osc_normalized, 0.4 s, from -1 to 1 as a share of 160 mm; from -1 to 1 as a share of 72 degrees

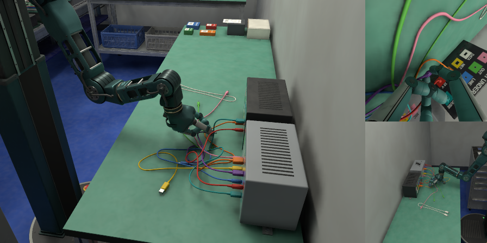R 587 -49 878, 69 32 -65, 59 27 76, 24, tips 0 29 107, 15 9 155, -12 7 153. Base. Camera 660 -893 1488, -15 82 -56, 98 18 -1

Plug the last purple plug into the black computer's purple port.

[0.135, 0.106, 0.443, 0.003, -0.104, -0.173, 0.88, 0.000, 0.000, 0.000, 0.000, 0.000, 0.000, 0.000, 0.000, 0.000, 0.000, 0.000, 0.000]
